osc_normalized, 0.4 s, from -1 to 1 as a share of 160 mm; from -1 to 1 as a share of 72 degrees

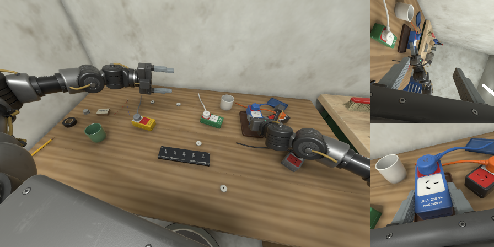R 681 -144 69, 88 18 -44, 20 -98 0, 55. L 589 249 240, 43 -89 -16, 8 -14 99, 80. Base. Head 19 47. Camera 125 25 543, 64 22 -74, 32 -95 0

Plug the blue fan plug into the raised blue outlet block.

[0.003, -0.003, -0.021, 0.000, 0.000, 0.000, 0.19, 0.000, 0.000, 0.000, 0.000, 0.000, 0.000, -0.46, 0.000, 0.000, 0.000, 0.000, 0.000]
